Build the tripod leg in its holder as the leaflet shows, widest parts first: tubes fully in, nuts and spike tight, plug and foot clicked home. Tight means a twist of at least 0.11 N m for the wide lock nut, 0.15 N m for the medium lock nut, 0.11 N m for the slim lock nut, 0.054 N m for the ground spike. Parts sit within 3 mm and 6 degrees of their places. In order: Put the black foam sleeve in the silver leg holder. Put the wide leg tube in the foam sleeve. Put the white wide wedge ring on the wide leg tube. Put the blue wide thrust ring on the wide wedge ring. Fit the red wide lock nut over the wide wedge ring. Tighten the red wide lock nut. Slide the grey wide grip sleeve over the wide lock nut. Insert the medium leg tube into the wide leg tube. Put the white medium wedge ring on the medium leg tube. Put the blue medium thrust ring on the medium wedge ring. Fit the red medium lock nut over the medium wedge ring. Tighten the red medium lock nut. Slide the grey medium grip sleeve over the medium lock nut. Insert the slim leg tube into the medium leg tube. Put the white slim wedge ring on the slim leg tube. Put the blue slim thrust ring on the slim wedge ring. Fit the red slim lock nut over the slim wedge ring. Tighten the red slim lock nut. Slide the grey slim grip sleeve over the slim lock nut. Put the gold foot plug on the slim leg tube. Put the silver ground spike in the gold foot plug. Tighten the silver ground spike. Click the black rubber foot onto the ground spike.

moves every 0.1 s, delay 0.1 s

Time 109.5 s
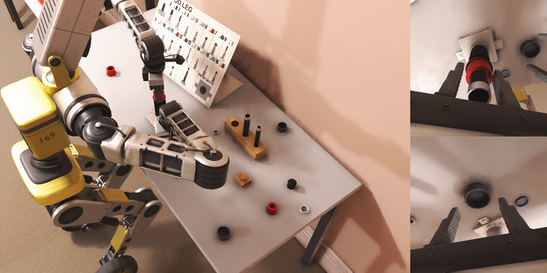C552 R471788470494596527402500479065e503716392 L459765502500600501518501402048e419701561

L500500500500443500500
L499500500500442500500e499490497
L500500500500441500500
L500500500500442500500
L500500500500442500500
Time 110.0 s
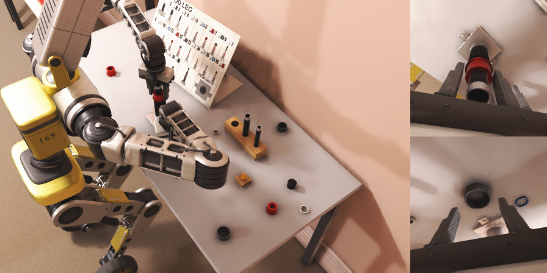C552 R471788470494596527402500479065e503716392 L459765502500600500595501469048e419696560

L500500500500442500500e499489496
L500500500500442500500
L500500499500442500500
L500500499500442500500
L500500500500442500500e498487495
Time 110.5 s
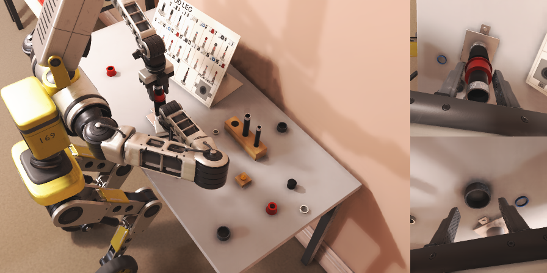C552 R471788470494596527402500479065e503716392 L459766502499600500579501562048e418692558

L500500500500442500500
L500500500500442500500
L500500500500442500500
L500500500500442500500e498485492
L500499500500442500500
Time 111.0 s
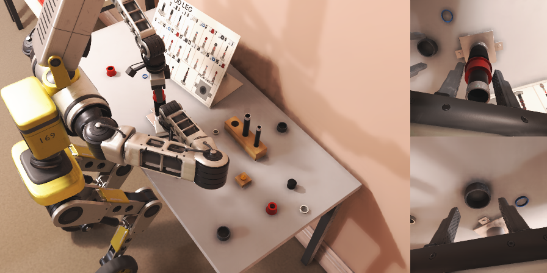C552 R471788470494596527402500479065e503716392 L459766502500600499471501596048e417685555

L500500500500442501500
L500500500500442501500
L500500500501442500500
L500500500501442500500e498481484
L500500500500444500500
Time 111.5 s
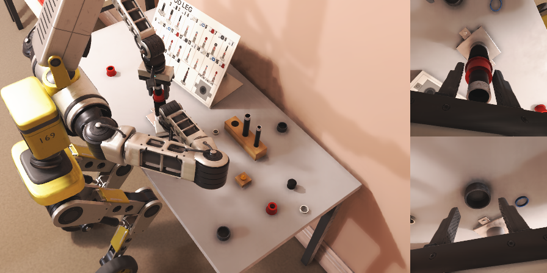C552 R471788470494596527402500479065e503716392 L459766502501600500402501519048e416677550

L500499500500455500500
L500500500500469500460
L500500500500483500460
L500500500500495500462
hold
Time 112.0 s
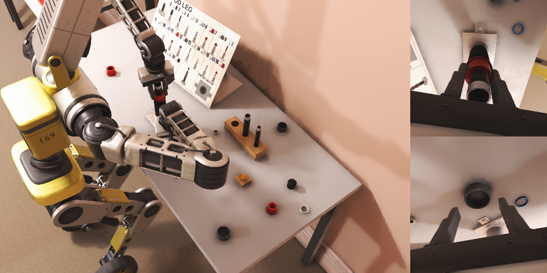C552 R471788470494596527402500479065e503716392 L459765502501600500409501458038e416670543

hold
L500500500500500500500
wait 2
L500500500500517500500
L500500500500535500500
L500500500500547500500
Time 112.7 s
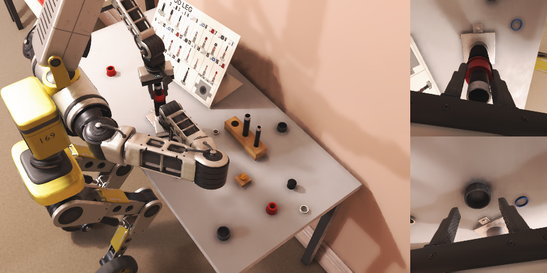C552 R471788470494596527402500479065e503716392 L459765502501600500403501475038e416671544

L500500500500554500500
L500500500500557500500
L500500500500558500500
L500500500499558500500
L500500500500558500500
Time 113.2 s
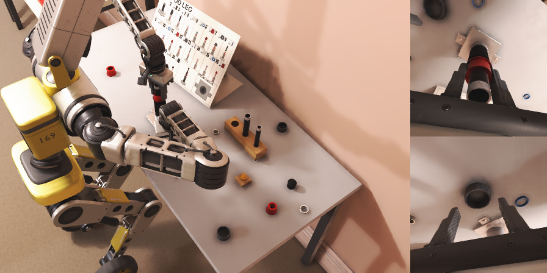C552 R471788470494596527402500479065e503716392 L459765502500600500428501570038e417680552

L499500500500558500500e501512508
L499500500499558500500
L499500500500558500500
L499500500500558500500
L499500500500558501500e501510505
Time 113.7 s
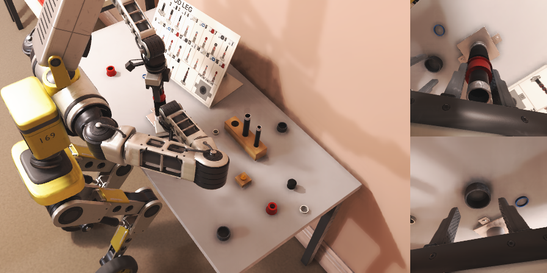C552 R471788470494596527402500479065e503716392 L459766502500600500529500596038e418688556

L499500501500558501500
L499500501500558500500
L499500501500558500500
L500500501500558501500e501508503
L500499501500559501500
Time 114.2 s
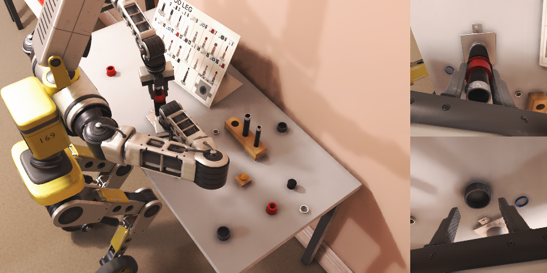C552 R471788470494596527402500479065e503716392 L459766502500600500598500519038e418694559

L500499500500559500500
L500500500500560500500
L499500499500561501500e501507502
L499500500500561501500
L499500500500560501500
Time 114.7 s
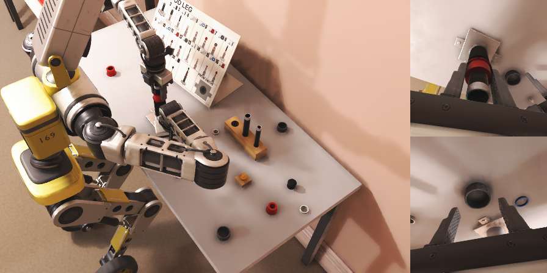C552 R471788470494596527402500479065e503716392 L460765502500600501563500422039e419698560

L500500500500558501500
L500500500501547500500
L500500500500533500500
L499500500500518500500e499498500
hold
